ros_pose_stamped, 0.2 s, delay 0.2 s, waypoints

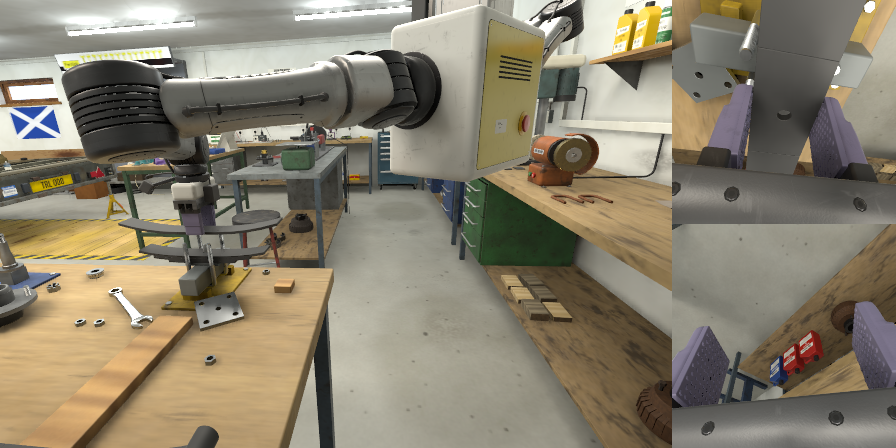R 275 -416 337, 0 0 -100, 0 -100 0, 94. L 395 432 159, 0 0 -100, 63 -78 0, 45. Base. Camera -347 710 383, 70 -65 -30, -69 -72 -4
right_pose: {position: {x: 0.2751, y: -0.4162, z: 0.3367}, orientation: {x: 1.000, y: 0.000, z: 0.000, w: 0.001}}
right_gripper: {position: 0.0940}
left_pose: {position: {x: 0.3954, y: 0.4323, z: 0.1588}, orientation: {x: 0.942, y: 0.335, z: 0.000, w: 0.001}}
left_gripper: {position: 0.0449}
base: {forward: 0.0000, left: 0.0000, turn_left: 0.000}

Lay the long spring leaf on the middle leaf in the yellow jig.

right_pose: {position: {x: 0.2747, y: -0.4153, z: 0.3362}, orientation: {x: 1.000, y: 0.000, z: 0.000, w: 0.000}}
left_pose: {position: {x: 0.3955, y: 0.4327, z: 0.1536}, orientation: {x: 0.943, y: 0.332, z: 0.001, w: 0.001}}
left_gripper: {position: 0.0349}
base: {forward: 0.0003, left: -0.0003, turn_left: 0.000}
